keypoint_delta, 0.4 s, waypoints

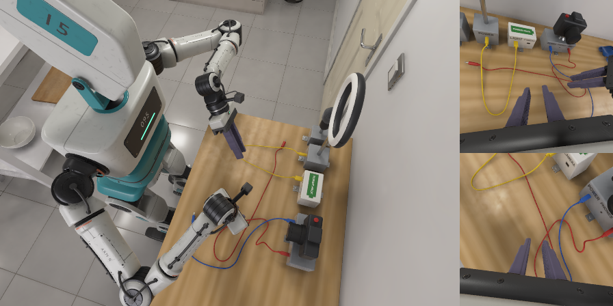R 8 878 220, 20 96 20, 55 6 -83, 27. L 18 799 413, 38 79 -49, -26 -42 -87, 28. Base. Camera 1827, -2 89 46, 100 2 0

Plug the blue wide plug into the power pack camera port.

R444498512433505476462508507 L501499500499501500499501501 B500500500
